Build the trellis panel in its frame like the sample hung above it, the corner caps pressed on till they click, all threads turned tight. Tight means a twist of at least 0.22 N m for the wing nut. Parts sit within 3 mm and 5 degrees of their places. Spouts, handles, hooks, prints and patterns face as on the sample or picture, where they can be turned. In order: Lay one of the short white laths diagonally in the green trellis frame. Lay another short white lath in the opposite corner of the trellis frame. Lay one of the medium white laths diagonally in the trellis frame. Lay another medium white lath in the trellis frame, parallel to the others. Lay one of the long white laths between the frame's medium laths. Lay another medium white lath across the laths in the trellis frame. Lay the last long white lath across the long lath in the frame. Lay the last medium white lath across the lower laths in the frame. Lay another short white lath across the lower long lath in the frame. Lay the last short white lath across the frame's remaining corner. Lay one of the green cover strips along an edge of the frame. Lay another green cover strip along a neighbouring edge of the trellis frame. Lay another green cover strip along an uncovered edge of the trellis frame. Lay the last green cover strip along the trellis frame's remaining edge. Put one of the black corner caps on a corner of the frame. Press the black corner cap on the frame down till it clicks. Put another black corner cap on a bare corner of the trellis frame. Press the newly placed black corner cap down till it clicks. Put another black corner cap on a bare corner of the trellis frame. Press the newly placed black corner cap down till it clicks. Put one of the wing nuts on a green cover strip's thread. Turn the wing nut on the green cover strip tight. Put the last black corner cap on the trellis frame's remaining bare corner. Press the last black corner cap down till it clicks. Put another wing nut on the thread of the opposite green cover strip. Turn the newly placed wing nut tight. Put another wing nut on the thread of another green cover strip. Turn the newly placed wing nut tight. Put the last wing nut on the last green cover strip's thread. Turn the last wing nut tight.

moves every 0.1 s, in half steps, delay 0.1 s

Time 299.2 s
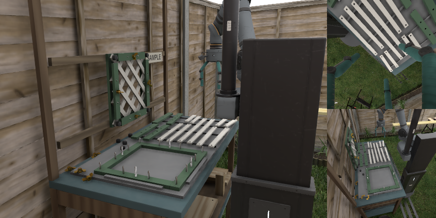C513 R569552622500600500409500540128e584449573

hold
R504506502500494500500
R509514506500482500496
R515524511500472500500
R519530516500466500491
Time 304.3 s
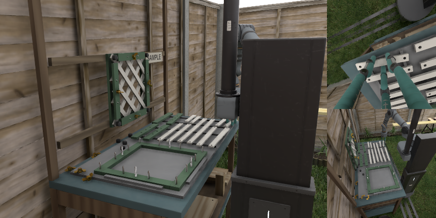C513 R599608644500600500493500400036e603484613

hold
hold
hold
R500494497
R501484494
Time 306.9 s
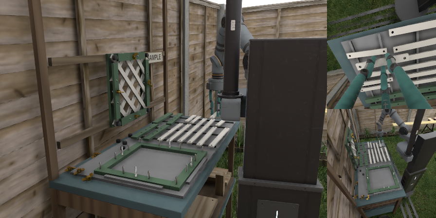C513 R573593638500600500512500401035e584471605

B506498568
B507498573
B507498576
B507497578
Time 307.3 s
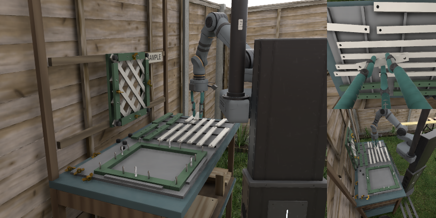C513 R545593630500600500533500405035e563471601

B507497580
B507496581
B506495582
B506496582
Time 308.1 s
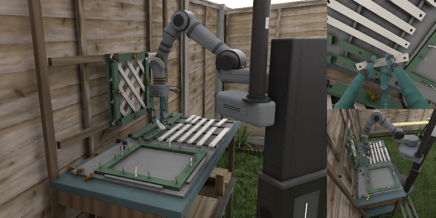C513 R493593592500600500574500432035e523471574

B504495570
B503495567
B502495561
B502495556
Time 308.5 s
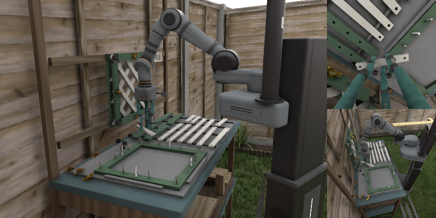C513 R478593567500600500587500450035e511471556

B502496550
B502497544
B501497537
B500498530
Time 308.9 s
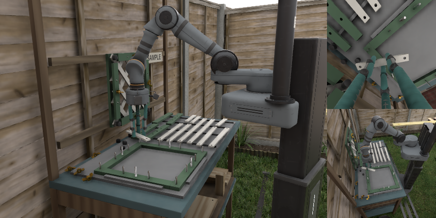C513 R472593548500600500593500464035e506471542

B500499523
B500499515
B501499507
hold
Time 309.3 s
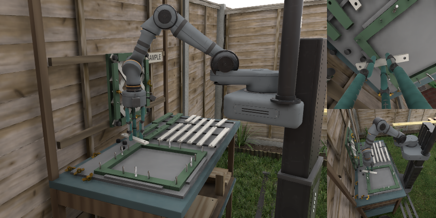C513 R470593538500600500596500471035e504471535

hold
hold
hold
hold
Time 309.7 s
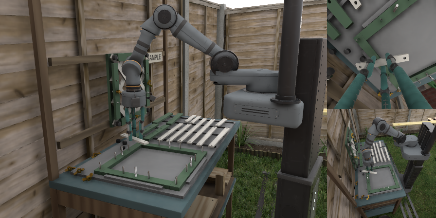C513 R470592538500600500596500472035e504471535

hold
hold
R499488496
R496478488500504500500
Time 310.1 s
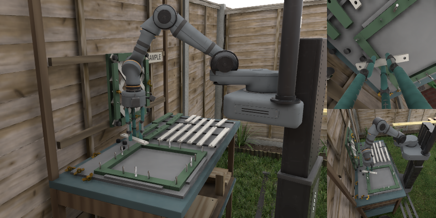C513 R469593538500600500596500472035e504471535

R489482461500512500500
R479492431500522500500
R473498408500528500500
R470500398500530500500
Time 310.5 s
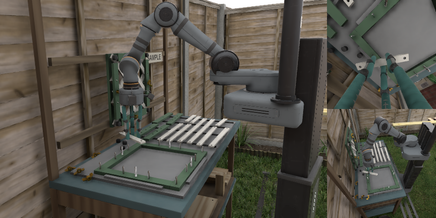C513 R467589530500600500593500463035e504469529

R470500398500530500500
R471502405498530501500
R478516429498522501500
R487528455498514501500
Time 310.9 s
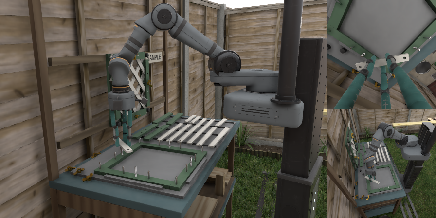C513 R461589508500600500582500443035e501473513

R493530480
R496524495498502501500
R500514500
hold
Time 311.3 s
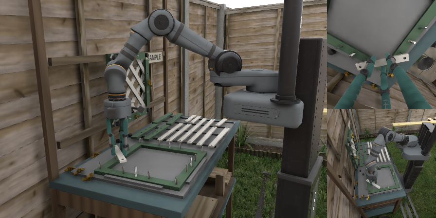C513 R459595501500600500578500437035e498478509

hold
hold
R502508496501500502500
R503516493
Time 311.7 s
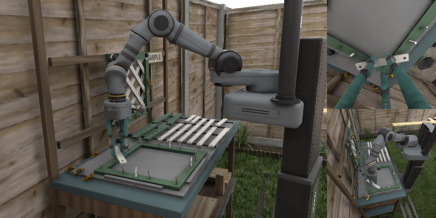C513 R459596501500600500578500437035e498478509

R503520493
R502520499
R500524500
R500528500
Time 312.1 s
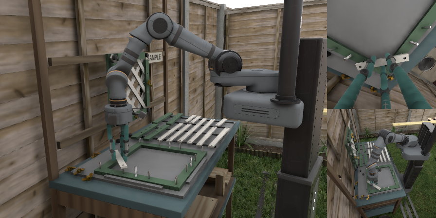C513 R459600500499600500578501437035e497481508

R500528500
R500524500498500501513
R500514500
hold
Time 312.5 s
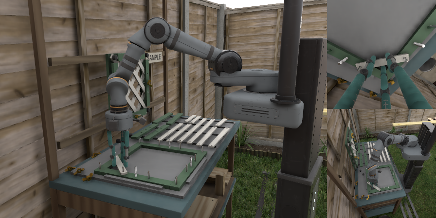C513 R459606500499600499578500437039e495485508

hold
hold
hold
R500488500
R502472503
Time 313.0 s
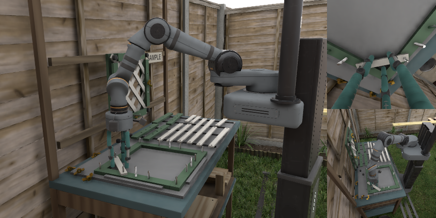C513 R459606500499600499578500437048e495485508

R508450511
R519434523500502500500
R540444545500508500500
R557466565502512499500
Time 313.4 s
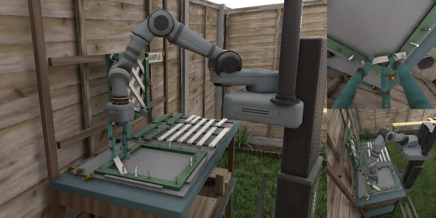C513 R461596503498600499577501437048e499476510

R566486578500514497500
R569498581499514498500
R569502581499514498500
R572500581500514497500
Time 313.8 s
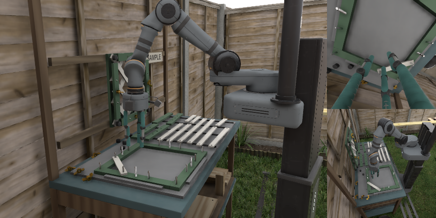C513 R475592519498600499571501429048e506467521

R570500580502514499500
R570500580502514499500
R572500581500514497500
R572500581500514497500
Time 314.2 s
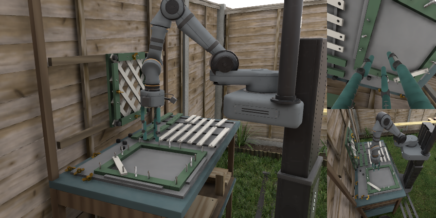C513 R490592537498600500563501422048e512462535

R570500580499514498500
R568500579500512500500
R559502568502510499500
R550502555500510497500
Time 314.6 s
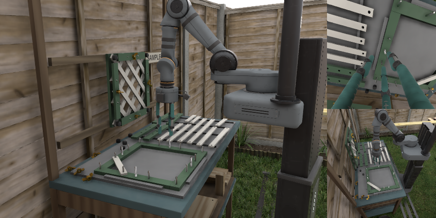C513 R506591555498600500554501416048e519460551

R545504549499510498500
R551504557500510500500e540502562
R560504565500510500500e558502569
R574502578500512500500e566502573
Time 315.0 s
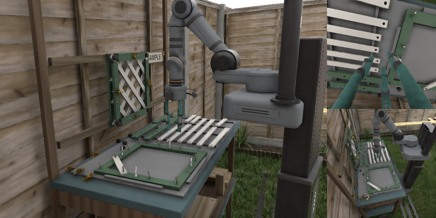C513 R515591567499600500548500412048e526459563

R570498580500514500500e566498571
R566500578500514500500e566502571
R569502578500514500500e559504571
R574502582499514498503e556502570
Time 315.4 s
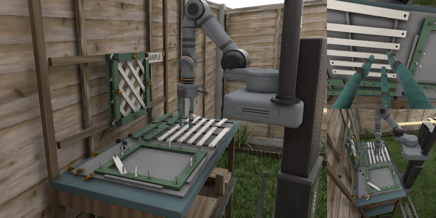C513 R531591584499600500539500408048e541459579

R573502583500514500500e558502566
R572504581502514499500e559504561
R574504578502514499500e562508554
R572504579502514499500
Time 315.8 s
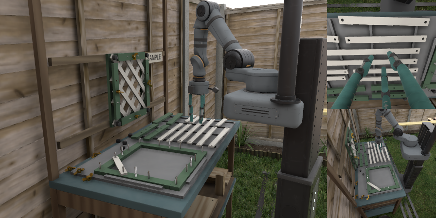C513 R547591602499600499530499404051e555459593

R573502580502514499500
R573502583502516499500
R572500581502514499500
R572500581502514499500
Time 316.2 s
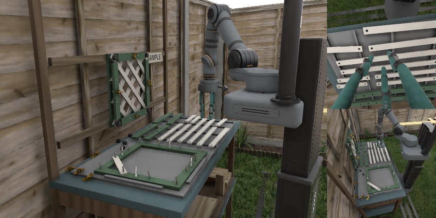C513 R562592620499600499519500402051e570462603

R570500583502514499500
R569500581502514499500
R569500581502514499500
R558510566502512499500
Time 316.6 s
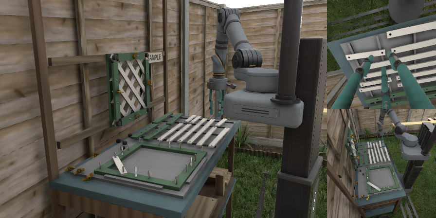C513 R578592638499600499508499400051e584466611

R538530542
R515540521502502499500
R503536508
R500524503
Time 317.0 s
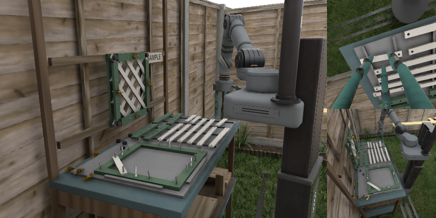C513 R587597648500600499502499400051e590473618

R500510500
hold
hold
hold
